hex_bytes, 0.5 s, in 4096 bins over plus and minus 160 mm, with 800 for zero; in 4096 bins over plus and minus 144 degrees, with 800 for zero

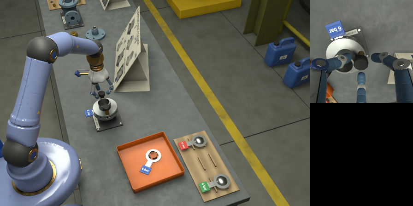R -255 1075 1081, 0 100 -1, 47 1 88, 45, tips 0 -31 147, 27 16 146, -27 15 146. Base. Camera 1222, 0 73 68, 100 0 0

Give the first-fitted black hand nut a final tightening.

8007FC829800800800B998008418007D07EF7F78287EC801800800800
